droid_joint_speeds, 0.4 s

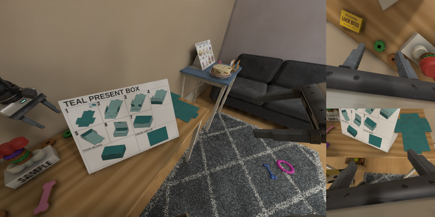R joints -20 48 71 144 -66 92 -21, 267 -290 301, 59 58 -56, 75 -64 13, 110. L joints 63 52 -42 73 -105 98 -108, 535 382 164, 15 -19 -97, -85 47 -23, 66. Torso joints 380. Base. Camera 123 -17 483, 75 -16 -64, -20 -98 0

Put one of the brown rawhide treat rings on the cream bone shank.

[0.00, 0.00, 0.00, 0.00, 0.00, 0.00, 0.00, 0.00, 0.00, -0.04, -0.32, -0.26, -0.43, -0.20, -0.67, 0.40, 0.000, 0.000, 0.000, 0.000]
